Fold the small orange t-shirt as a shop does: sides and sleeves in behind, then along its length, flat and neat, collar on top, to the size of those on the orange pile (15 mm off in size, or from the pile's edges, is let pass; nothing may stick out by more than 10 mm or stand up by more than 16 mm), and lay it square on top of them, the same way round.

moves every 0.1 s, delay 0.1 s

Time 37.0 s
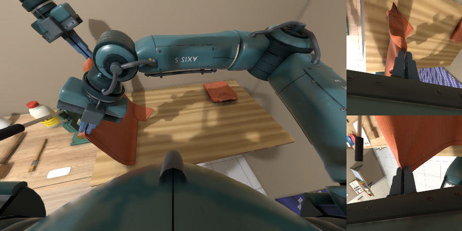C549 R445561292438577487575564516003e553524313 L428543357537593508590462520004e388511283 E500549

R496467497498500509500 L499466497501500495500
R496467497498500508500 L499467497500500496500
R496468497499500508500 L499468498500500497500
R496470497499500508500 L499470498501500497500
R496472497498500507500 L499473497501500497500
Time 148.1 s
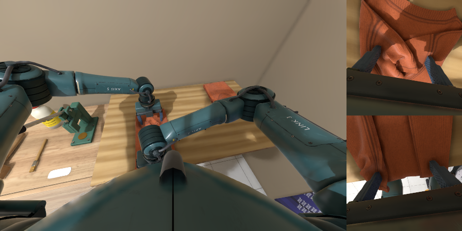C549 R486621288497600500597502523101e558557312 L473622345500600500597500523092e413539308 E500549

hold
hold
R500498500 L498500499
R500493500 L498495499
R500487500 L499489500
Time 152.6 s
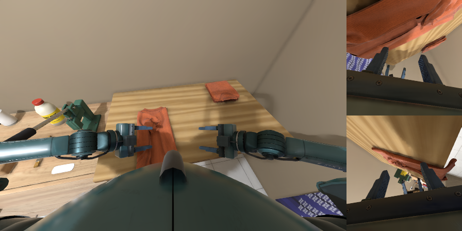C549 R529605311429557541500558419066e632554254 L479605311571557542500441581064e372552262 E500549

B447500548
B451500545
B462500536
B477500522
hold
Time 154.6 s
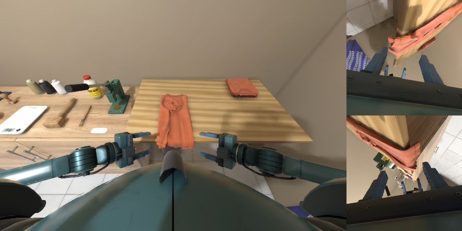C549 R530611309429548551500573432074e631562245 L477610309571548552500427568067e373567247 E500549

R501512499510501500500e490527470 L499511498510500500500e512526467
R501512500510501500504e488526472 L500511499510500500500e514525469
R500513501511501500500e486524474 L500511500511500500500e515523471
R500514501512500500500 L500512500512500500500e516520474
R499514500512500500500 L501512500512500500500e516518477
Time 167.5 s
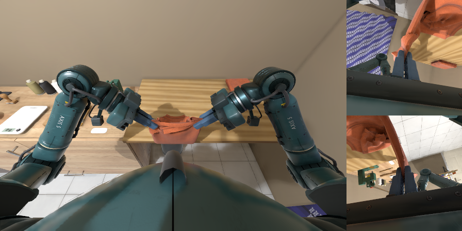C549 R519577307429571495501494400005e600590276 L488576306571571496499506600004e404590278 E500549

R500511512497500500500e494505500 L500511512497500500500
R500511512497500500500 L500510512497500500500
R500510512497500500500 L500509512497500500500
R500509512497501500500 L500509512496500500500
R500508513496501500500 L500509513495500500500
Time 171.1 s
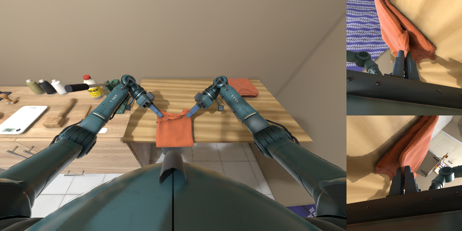C549 R518609345429558459501443418005e579583296 L487609344571558460500557582004e425584296 E500549

R501504502 L500503502499500500500
R500506504 L500506503
R500508504499500500500 L500508504499500500500
R500508504 L500509505
R500508504499500499500 L500508505
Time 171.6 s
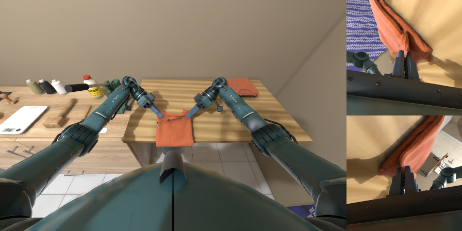C549 R519612347429557459501442419005e578583297 L487612346571557459500558581004e426583297 E500549

R500507504 L501507503499500500500
R500505503 L501505502
hold
hold
R500500500
hold
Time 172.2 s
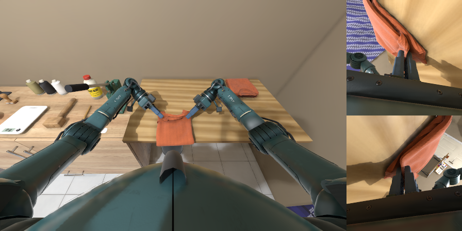C549 R518615348430558458500442419005e576582298 L488614347571557459500559581004e428582298 E500549

R500500500500500500510 L500500500500500500510
R500500499500500500503 L500500500500500500504
R500499499499500500505 L500499499500500500505
R500499499
R500498498500500500514 L500499498499500500506
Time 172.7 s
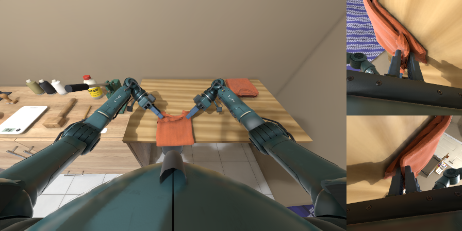C549 R519614348430557458500441419011e576582298 L488614347571557459500558581014e428582298 E500549

R500499498 L500499498
R500499498500500500504 L500499498500500500504
L500499499
R500499499 L500499499
R500499501 L499499500
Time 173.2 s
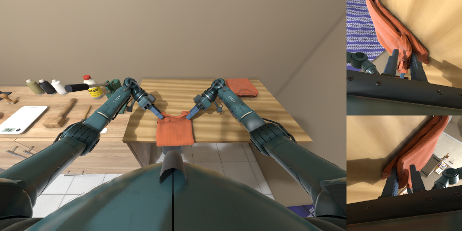C549 R518614347430558458500441419024e577582298 L488613346571557459500559581024e427583297 E500549

R501499502500500500503 L499499502500500500503
R502499503 L498499504
R503500504 L497500504
R503500505 L497500505
R504499506 L497499506
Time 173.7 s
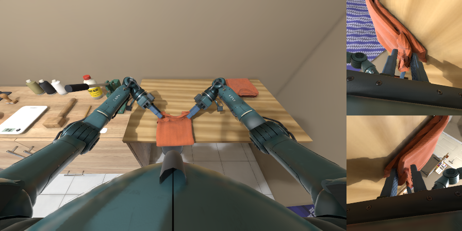C549 R519614349430557458500441419027e576581299 L487613348571557459500559581027e427582298 E500549

R504499506 L496499506
R505499507500500500503 L495499506500500500503
R505499507 L494498507
R506498507 L494497507
R506497507 L494497507
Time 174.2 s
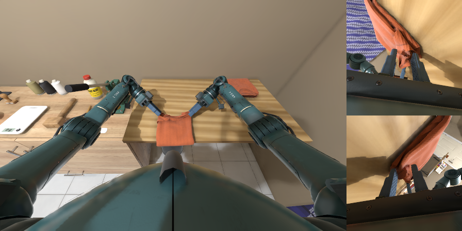C549 R522613352430557458500441419030e575578301 L484612351571557459500559581030e429578301 E500549

R507496506501500500500 L494496506
R507493505502500500500 L493494504502500501500
R508491504503500500503 L492491504503500501503
R509488503505500500500 L491488503505500500500
R510487503506500500503 L490487503506500500500
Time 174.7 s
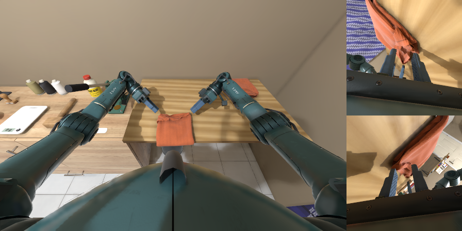C549 R526609355430559460501444417033e575574303 L480609354571559460499556583033e428575302 E500549

R508489502505500500500 L492489502505500500500
R505492501503500500500 L495492501504500500500e496503497
R502496500502500500500 L498496500
R501499500
hold
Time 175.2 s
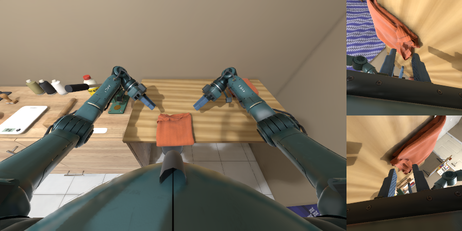C549 R529605356430562464500450413034e580575301 L477605355571562465499550587033e424576301 E500549

hold
L501500499501500500500
L502500498503501501504
L503499496506501502500
L505499494509501503507
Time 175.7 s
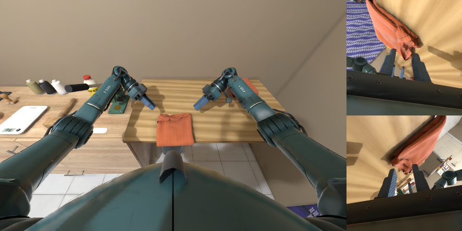C549 R529605356430562464500450413034e580575301 L478605354570563466500547588037e423577300 E500549

L506499492511502504500
L508498491512502505503
L508498491513502506500
L508498491514502506504
L508498491515502506500
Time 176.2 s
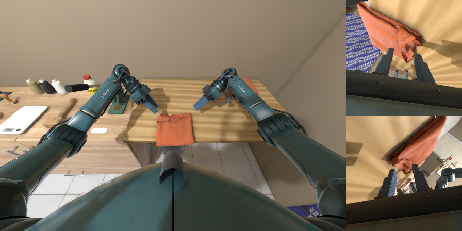C549 R529605356430562464500450413034e580575301 L482603350562576480499526597048e418581295 E500549

L509499492515501506500
L508499494514501506500
L508499495513501506504
L507500497513500506500
L506501498513500506500
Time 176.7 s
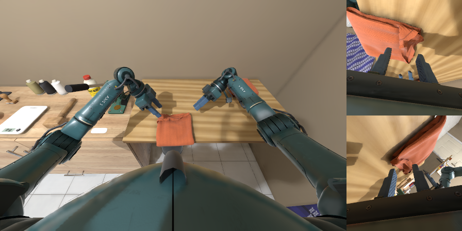C549 R529605356430562464500450413034e580575301 L486603346553585501499499600052e414584291 E500549

L506502498513500507500
L506503498514499507505
L506503499515498506500e500506494
L506504499514498506500
L507504499514498507500
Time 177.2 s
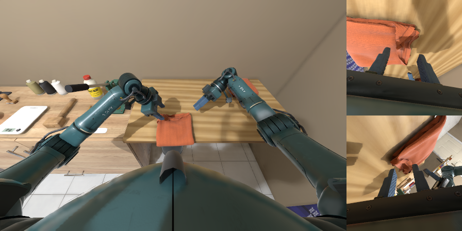C549 R529605356430562464500450413034e580575301 L489604345542587525499473596057e412585289 E500549

L506504499513498507503
L505504499512498506500
L505504499511498505500
L504505499509497504500
L504505500508497504500
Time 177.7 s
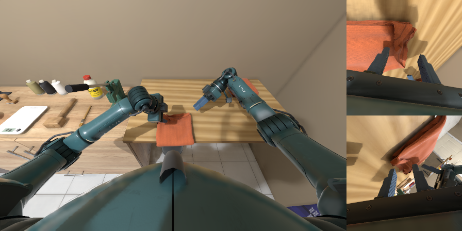C549 R529605356430562464500450413034e580575301 L493606344531583546500452588060e413588287 E500549

L503506500506498504500
L502506500505498504500
L502506501504498503500
L502506502503498503500
L501505502502498502500
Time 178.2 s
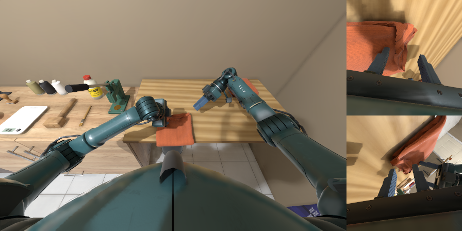C549 R529605356430562464500450413034e580575301 L494610345523580556499443582060e416590287 E500549

L501504501502499501500
L501502500501500501500
L500501500
hold
hold
L500500501
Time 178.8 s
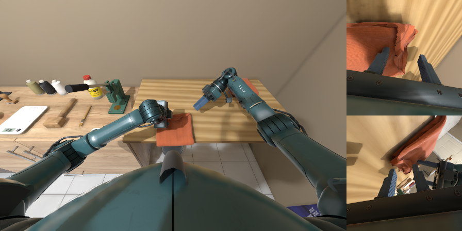C549 R529605356430562464500450413034e580575301 L494611345520579558500441581060e417590287 E500549

L500501503
L501501505
L501501506
L501501506
L501501506
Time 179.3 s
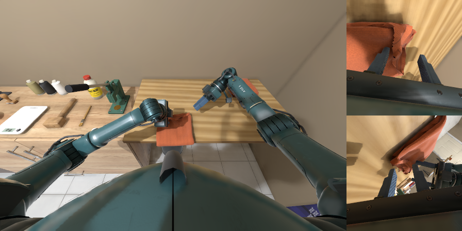C549 R529605356430562464500450413034e580575301 L495612347520579557500441581060e417590287 E500549

L500500507
L500500507
L500500507
L500501507
L500501507
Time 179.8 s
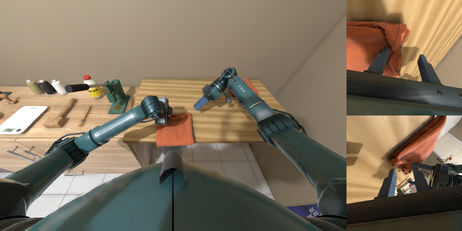C549 R529605356430562464500450413034e580575301 L495612351520579557500441581060e418589288 E500549

L500501507
L500500508
L500500508
L500501509
L500502509
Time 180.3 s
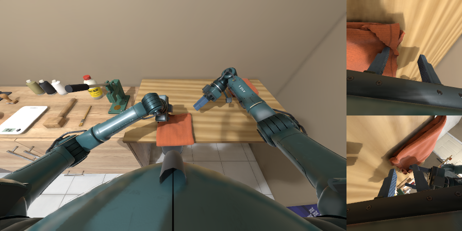C549 R529605356430562464500450413034e580575301 L495612355520579557500441581060e419588290 E500549

L500501507
L500501505
hold
hold
hold
L498500503
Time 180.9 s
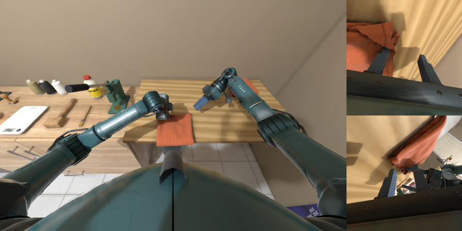C549 R529605356430562464500450413034e580575301 L495613358520579557500441581060e420588291 E500549

L498501505
L497502507
L498502506
L498502505
L499503502
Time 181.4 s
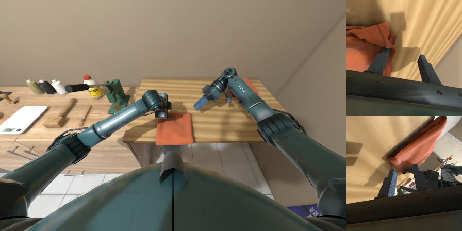C549 R529605356430562464500450413034e580575301 L494614361520579557500441581060e420587291 E500549

L500503501
L499504501
hold
L500502500
L500502500
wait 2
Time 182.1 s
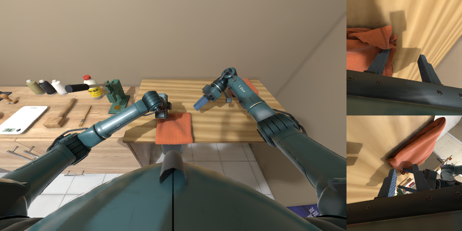C549 R529605356430562464500450413034e580575301 L493615361520579558500441581060e420587291 E500549

L499498500e501503499
L499495500500500499500
L499491500
L499488499500501499500
L498487499500502499500
L498489499500502498500
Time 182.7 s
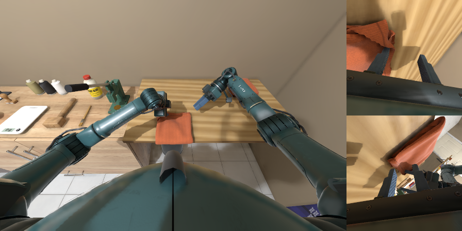C549 R529605356430562464500450413034e580575301 L493611361522579557499441581060e419587291 E500549

L497491498500502497500
L495493497500502496500
L491494496499503496500
L489495495498504495500
L487496494498504493500
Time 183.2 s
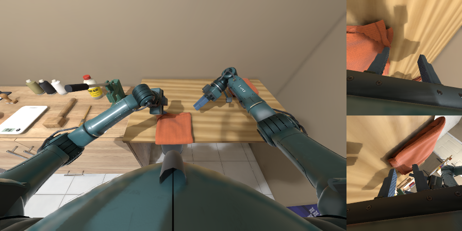C549 R529605356430562464500450413034e580575301 L490606360529578556500442581060e414586290 E500549

L486496493498505493500
L485496493498505493500
L486496493498504493500
L488497493497504494500
L490497494498504495500
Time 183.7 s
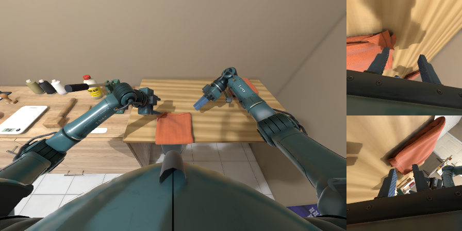C549 R529605356430562464500450413034e580575301 L483604356543575550499445583060e403585283 E500549

L492498497499503496500
L495500498499502497500
L497500499
hold
hold
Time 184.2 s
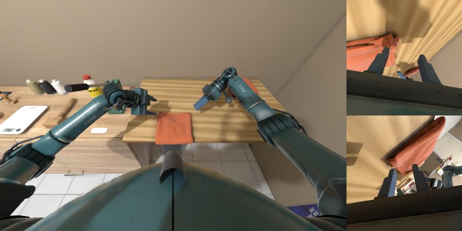C549 R529605356430562464500450413034e580575301 L479603354550573546500447585060e399584280 E500549

hold
L499501500499499501497
L498502499497498502488
L497503499496498504500
L496504499494497505486
L495506498492497506500
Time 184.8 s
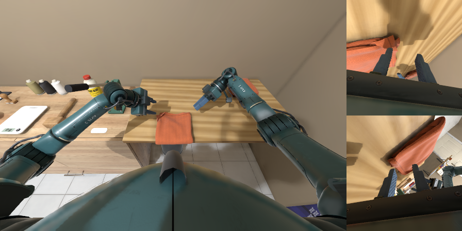C549 R529605356430562464500450413034e580575301 L478604354547577544500450587048e399583281 E500549

L494507497491496508486
L494509497491496509500
L494509497490496508489
L494509497490497508500
L495509498490498508497
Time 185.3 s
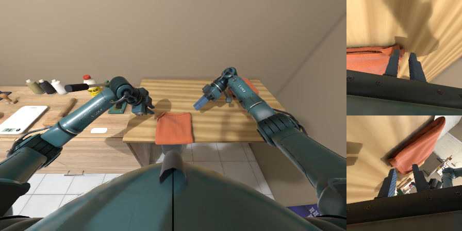C549 R529605356430562464500450413034e580575301 L475608352532589533499465594016e403581286 E500549

L497509498491498507500
L498509498492498506500
L499510499493499505500
L500512499493499505500
L500513499493499504500
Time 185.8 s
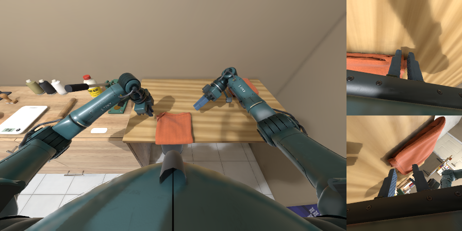C549 R529605356430562464500450413034e580575301 L473614351520596519500481598013e409579292 E500549

L500512499494500503500
L500510499495500503500
L501507499497500502500
L503504500
L503502500
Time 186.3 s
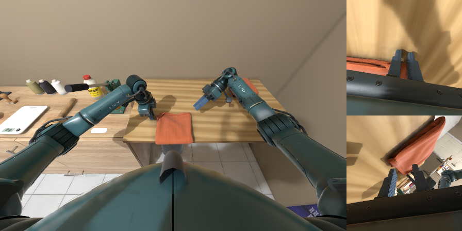C549 R529605356430562464500450413034e580575301 L474619351514599509500491600013e413579294 E500549

L506500500
L508499500
L508499500
L507499500
L506500500
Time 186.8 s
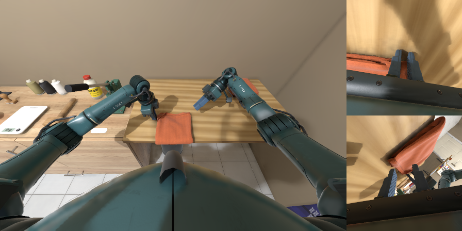C549 R529605356430562464500450413034e580575301 L477620351514599509500491600013e415579295 E500549

L504500500
hold
L501499500
hold
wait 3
L499497500499502500500
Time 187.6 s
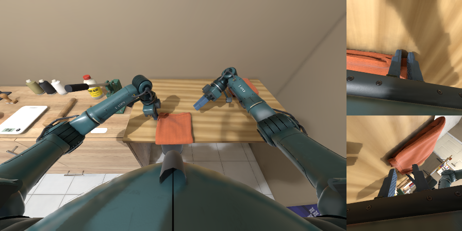C549 R529605356430562464500450413034e580575301 L479619351514599509500491600013e417579296 E500549

L499494500499504501500
L498491501499506501500
L499489500498508502500
L500488500498509502500
L502489500499510502503
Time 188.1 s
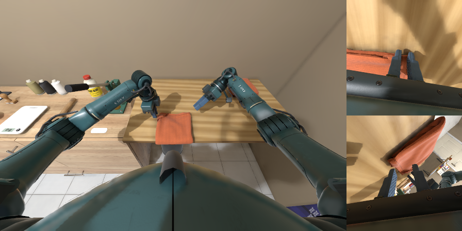C549 R529605356430562464500450413034e581575301 L478615351513599505510493599013e417576298 E500549

L503490500499512502500
L505491501499513503500e510494507
L506492501499513503500
L507494500499513503503
L507498500499514503500
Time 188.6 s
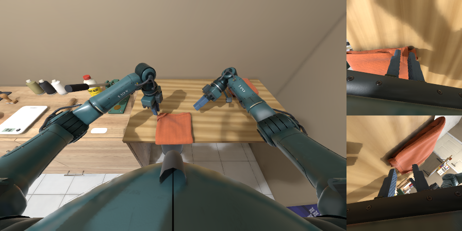C549 R529605356430562464500450413034e580575301 L481610351509600501533496594019e421573302 E500549

L508501501500515504500
L508503501500515504500
L508504501500515504500
L507505500500513503500
L507505500501510502503
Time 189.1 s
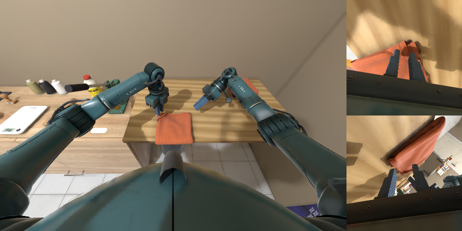C549 R529605356430562464500450413034e580575301 L485611351501600499558500581019e426569305 E500549

L507505500501507501500
L506506499500506500500
L506508498500505500500
L505509497500503500500
L504508498500502500500
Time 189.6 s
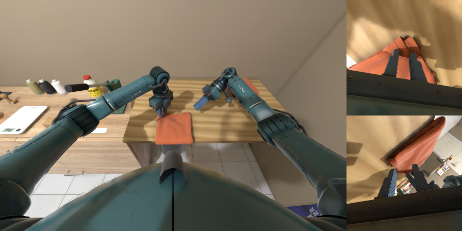C549 R529605356430562464500450413034e580575301 L488615351500600500568500573022e429569305 E500549

L503508499
L502508499500501500500
L501507499
L500506500
L500506500
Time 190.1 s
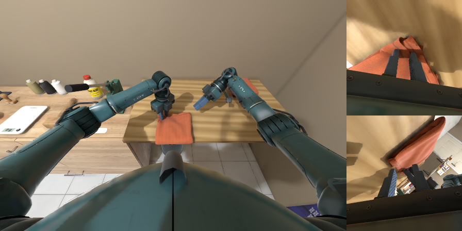C549 R529605356430562464500450413034e580575301 L490619350500600500569500572022e430571305 E500549

L500505500
L500504500
hold
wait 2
L500499500
L500496500499499500500
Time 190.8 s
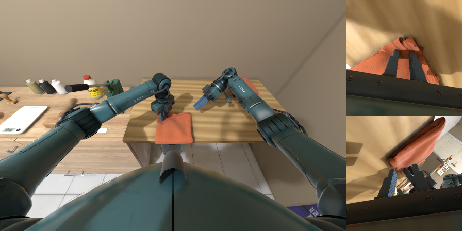C549 R529605356430562464500450413034e580575301 L490620350500600500569500572022e430572305 E500549

L500491500499498499500
L501487500
L500487500499498498500
L500489500498498498503
L499490499498497497500
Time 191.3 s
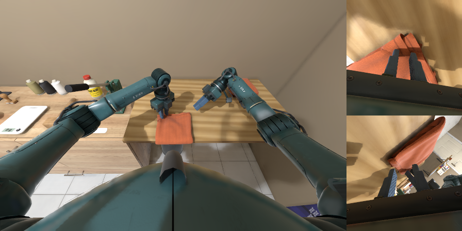C549 R529605356430562464500450413034e580575301 L490615350502600498567500574022e430570305 E500549

L499491497499495496503e495504497
L497493494499493494500
L496494492499492492503
L495493490499491490500
L495493489500491489503
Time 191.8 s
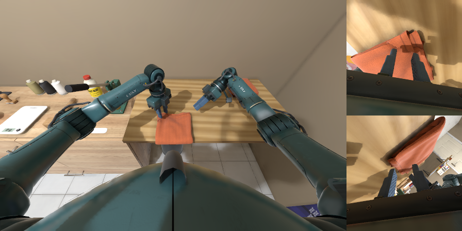C549 R529605356430562464500450413034e580575301 L488611348512599497559496581031e425572303 E500549

L494494488501490488500
L493495487502489487504
L493495486502490487500
L493495486502490488503
L494495487503491489500
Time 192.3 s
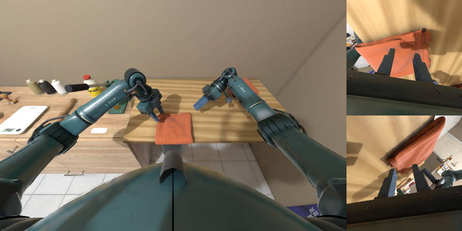C549 R529605356430562464500450413034e580575301 L485607341534594503540482590038e411579294 E500549

L495496488503492489500
L495497489503493491500
L496498491503495493500
L497498494503496495500
L498499497502497497503
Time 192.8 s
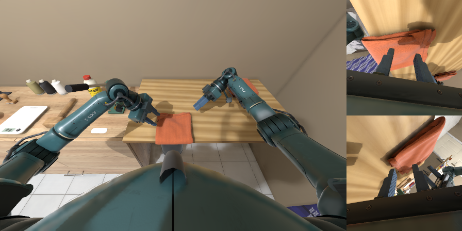C549 R529605356430562464500450413034e580575301 L482605335549586515523471593041e400583282 E500549

hold
hold
hold
L500500499
hold
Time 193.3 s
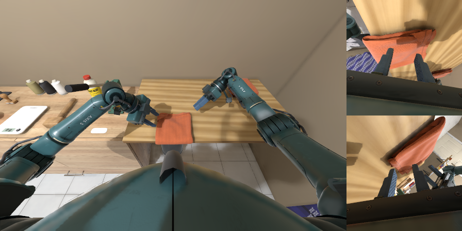C549 R529605356430562464500450413034e580575301 L482605334551584518519469593044e399584280 E500549

hold
hold
R500500498501500500500 L500500500500500499500
R500500496503500500500 L500500498500500498500
R500500493506500500500 L499500496500499498500
R500499490508500501503 L498500495501499497500
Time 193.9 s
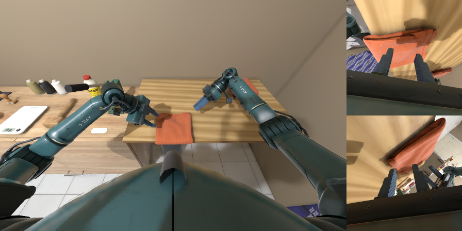C549 R529605355430563467500453412034e582576300 L481605333553583518519469593044e398584279 E500549

R501499487510500501500 L498500494502499496500
R500499485512500500503e518517478 L498500492502499496503
R500498482513500500500 L498500491502498495500
R500498481514500501500 L498501490502498494500e492506481
R501499480516500501500 L498501489503499495500
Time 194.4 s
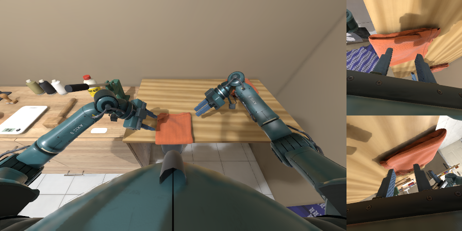C549 R529604347430568481500474404038e592584289 L480605329559578522513464592047e394585272 E500549

R501499479516500500504 L498501489503499495500
R500498479516499500500 L498500490504499495500
R500499480516499500500 L498500490504499495503
R500499481515500501500 L499500490504499496500
R500499481514500501504 L499500490504499497500
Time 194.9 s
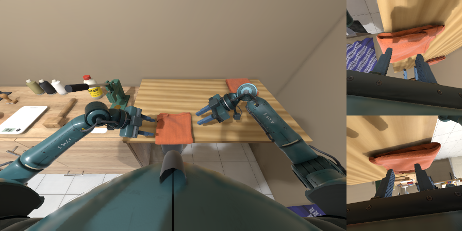C549 R530604335430571503500504400042e603589274 L479605324565571528507457590050e389586262 E500549

R500500482514500500500 L499501490504499497500
R500501482513500500500e510505472 L500501491504499497500
R499502482513500500500 L500503491505499497500
R498503481514499500505 L500503489506500497503
R497503480514499500500 L499504489507500498500
